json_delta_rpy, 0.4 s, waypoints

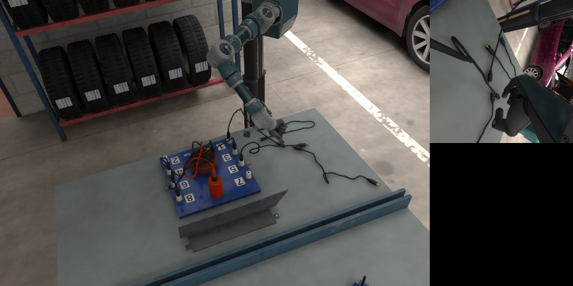R 356 -474 87, 60 17 -78, -57 78 -26, 13, tips 18 27 106, 17 67 108, 6 44 74, -10 40 66, -21 40 59. Base. Camera 941 -1623 1283, -48 55 -68, 80 59 -9

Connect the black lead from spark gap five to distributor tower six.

{"arm": {"position": {"x": 7.1, "y": 14.0, "z": 0.8}, "rotation": {"roll": 5.2, "pitch": 8.4, "yaw": -24.5}, "thumb": {"thumb_x": 0.8, "thumb_y": 0.5, "thumb_z": -0.2}, "index": {"index_x": 0.2, "index_y": -0.3, "index_z": 0.0}, "middle": {"middle_x": 0.0, "middle_y": 0.0, "middle_z": 0.1}, "ring": {"ring_x": -0.1, "ring_y": 0.1, "ring_z": 0.1}, "little": {"little_x": -0.6, "little_y": 0.0, "little_z": -0.5}}, "base": {"forward": 0.0, "left": -0.1, "turn_left": 0.0}}
